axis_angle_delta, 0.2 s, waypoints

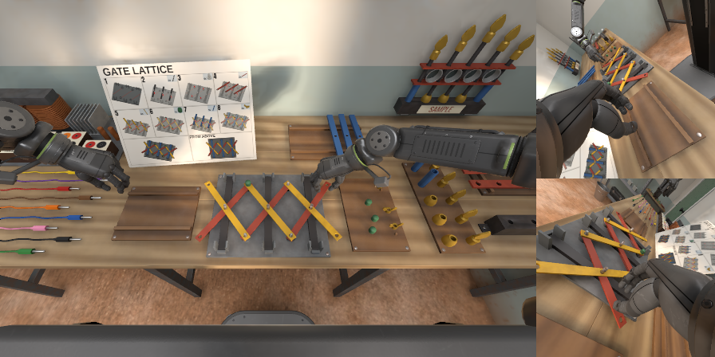R 469 -158 63, 0 0 -100, 6 100 0, 21, tips 13 22 105, 20 56 106, 6 56 105, -8 34 55, -18 33 50. L 413 362 151, 0 0 -100, 0 100 0, 20, tips 13 -23 104, 20 -56 105, 6 -56 105, -8 -34 56, -18 -33 50. Base. Head 0 55. Camera 126 1 599, 57 0 -82, 0 -100 0

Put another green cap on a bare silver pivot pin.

right position: -1.1 -7.1 -0.2; rotation: -0.01 0.14 0.99 2.3; thumb: 0.0 0.0 0.0; index: 0.0 0.0 0.0; middle: 0.0 0.0 0.0; ring: 0.0 0.0 0.0; little: 0.1 0.0 0.0
left position: 0.0 0.0 0.0; rotation: 0.91 -0.36 -0.20 0.1; thumb: 0.0 0.0 0.0; index: 0.0 0.0 0.0; middle: 0.0 0.0 0.0; little: 0.0 0.0 0.0
base: 0.0 0.0 0.0
